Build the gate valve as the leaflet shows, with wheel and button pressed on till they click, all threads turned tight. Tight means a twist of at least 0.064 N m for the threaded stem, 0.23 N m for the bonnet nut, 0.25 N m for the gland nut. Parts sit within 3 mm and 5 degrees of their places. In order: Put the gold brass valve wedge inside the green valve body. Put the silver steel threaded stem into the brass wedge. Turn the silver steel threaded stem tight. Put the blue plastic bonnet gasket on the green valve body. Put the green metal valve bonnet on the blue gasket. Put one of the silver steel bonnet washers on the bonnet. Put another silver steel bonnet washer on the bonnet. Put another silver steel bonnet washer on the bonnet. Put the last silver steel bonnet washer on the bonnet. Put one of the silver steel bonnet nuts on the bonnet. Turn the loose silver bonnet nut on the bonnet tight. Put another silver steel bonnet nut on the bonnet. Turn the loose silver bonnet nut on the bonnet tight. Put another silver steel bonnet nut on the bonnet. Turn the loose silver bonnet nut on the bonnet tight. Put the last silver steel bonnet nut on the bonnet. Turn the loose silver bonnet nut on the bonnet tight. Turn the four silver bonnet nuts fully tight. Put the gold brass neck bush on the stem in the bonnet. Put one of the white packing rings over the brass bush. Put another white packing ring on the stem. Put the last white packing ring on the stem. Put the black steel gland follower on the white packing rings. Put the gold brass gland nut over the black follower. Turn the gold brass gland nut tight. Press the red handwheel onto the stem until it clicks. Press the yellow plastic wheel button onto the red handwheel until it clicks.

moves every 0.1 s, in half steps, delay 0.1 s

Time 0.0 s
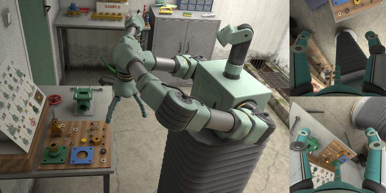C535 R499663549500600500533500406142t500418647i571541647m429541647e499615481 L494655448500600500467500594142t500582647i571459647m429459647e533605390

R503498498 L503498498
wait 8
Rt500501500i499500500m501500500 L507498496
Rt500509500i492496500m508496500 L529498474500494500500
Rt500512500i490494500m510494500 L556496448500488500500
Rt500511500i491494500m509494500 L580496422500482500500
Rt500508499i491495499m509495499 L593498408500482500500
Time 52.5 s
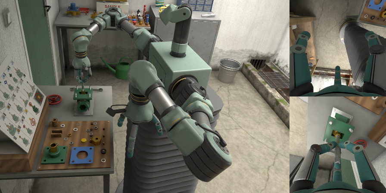C535 R430693559500600500400500505006t500489646i509506646m490506646e468619616 L508648407500600500427500568142t500582647i571459647m429459647e549611355

R502498499500608500500
R502498499500628500500
R503498501500632500500t500518490i479487484m522488484
R503496501501632502500t500520488i477486482m524486482
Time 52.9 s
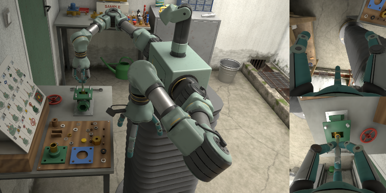C535 R430693558500600500423500564006t500489646i509506646m490506646e468621616 L508648407500600500427500568142t500582647i571459647m429459647e549611355

R503496501501632502500t500522486i474484479m527485479e497506499
R503498501500634500500
R502496499500634500500
R502496499500634500500
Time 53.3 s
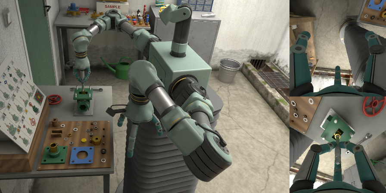C535 R430693559500600500483500599005t500489646i509506646m491506646e468622617 L507648407500600500427500568142t500582647i571459647m429459647e549611355

R502496499501632502500
R503496501501632502500
R503496501501632502500e496508498
R503496501500634500500
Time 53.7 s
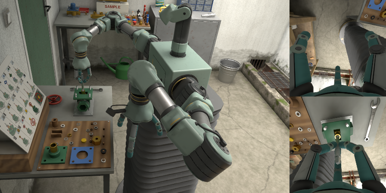C535 R430694559500600500569500573005t500489646i509506646m491506646e468625617 L507648407500600500427500568142t500582647i571459647m429459647e549611355

R502496499500634500500
R502496499500634500500
R503496501500632500500e496506498
R503496501500632500500
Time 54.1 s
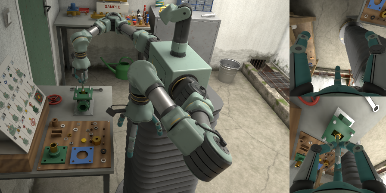C535 R430694558500600500600500499005t500489646i509506646m491506646e468627617 L507648407500600500427500568142t500582647i571459647m429459647e549611355

R503496501500632500500
R502498499501634502500
R502496499501634502500
R502496499500634500500e499506498
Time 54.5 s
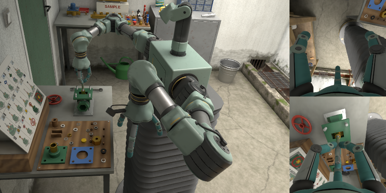C535 R430694559500600500575500434005t500489646i509506646m491506646e468628618 L507648407500600500427500568142t500582647i571459647m429459647e549611355

R503498501500632500500
R503496501500632500500
R503496501500608500500
R502496499500566500500
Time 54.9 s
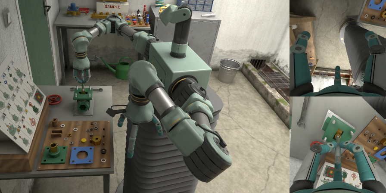C535 R430694559500600500493500400005t500489646i509506646m491506646e468630618 L508648407500600500427500568142t500582647i571459647m429459647e549612355

hold
hold
hold
Rt500517490i480488485m520488485
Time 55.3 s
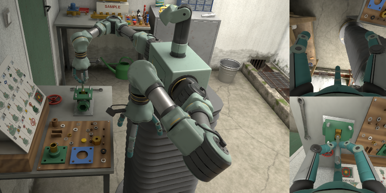C535 R430694558500600500474500403006t500489646i509506646m491506646e468631618 L507648407500600500427500568142t500582647i571459647m429459647e549612355

R503496501t500506497i493496496m507496496
Rt500499500i501500500m499500500
Rt500498500i501501500m498501500
Rt500497500i502501500m497501500
Rt500497500i502501500m497501500
Rm498501500
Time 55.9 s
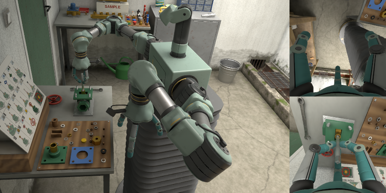C535 R430694559500600500474500403013t500486646i512508647m488507646e468631618 L508648407500600500427500568142t500582647i571459647m429459647e549612355

Rt500499500
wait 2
R502498499500492500500t500499500i501501500
R502498499500454500500i502501500m499501500
R502498499500410500500t500498500
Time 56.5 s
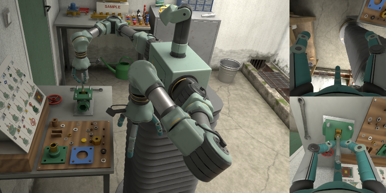C535 R430694559500600500477500403015t500484646i513508647m487508646e468630618 L508648407500600500427500568142t500582647i571459647m429459647e549612355

R503498501500380500500m498500500e495488496
R503498501500370500500
R503496501500368500500
R503498501500368500500
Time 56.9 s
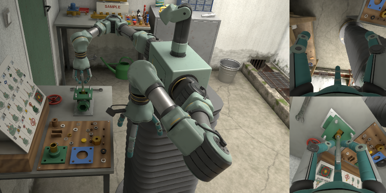C535 R430694559500600500546500411018t500483646i515509647m485508646e468628617 L507648407500600500427500568142t500582647i571459647m429459647e549611355

R503498501500368500500
R502496499500366500500e499484498
R503498501500366500500
R502496499500366500500
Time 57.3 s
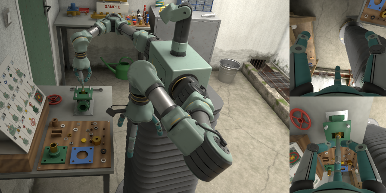C535 R430694559500600500596500473019t500483646i515509647m485508646e468626617 L507648407500600500427500568142t500582647i571459647m429459647e549612355

R503496501500368500500
R503496501500368500500
R503498501500368500500
R503498501500368500500e499484498
